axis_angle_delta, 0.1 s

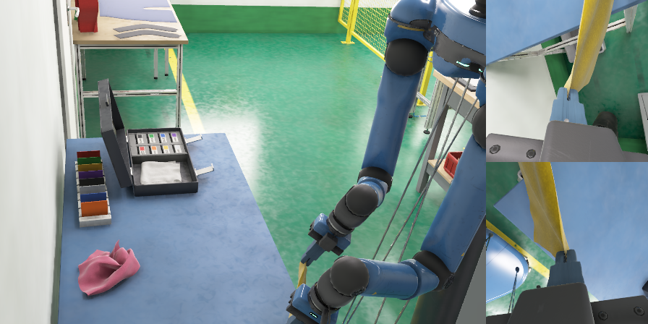R 402 78 173, 43 -17 -89, 78 -42 46, 2. L 524 308 172, 37 -26 -89, -79 42 -45, 2. Base. Camera 893 1138 1102, -23 -83 -50, -97 23 8

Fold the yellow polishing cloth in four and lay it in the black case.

right position: 0.0 0.0 0.0; rotation: 0.70 0.49 0.52 0.2; gripper: 0.4
left position: 0.0 0.0 0.0; rotation: 0.12 -0.04 0.99 0.2; gripper: 0.4
base: 0.0 0.0 0.0
